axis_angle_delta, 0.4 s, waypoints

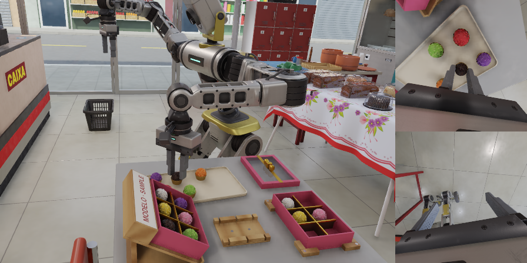R 352 -354 241, 0 0 -100, 0 -100 0, 110. L 403 417 39, 0 0 -100, 46 -89 0, 27. Camera 748 1056 455, -49 -78 -38, -86 51 6

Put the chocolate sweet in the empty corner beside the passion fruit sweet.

right position: 0.0 0.0 0.0
left position: -1.5 3.3 4.6; rotation: -0.12 -0.99 0.04 0.2; gripper: 2.5
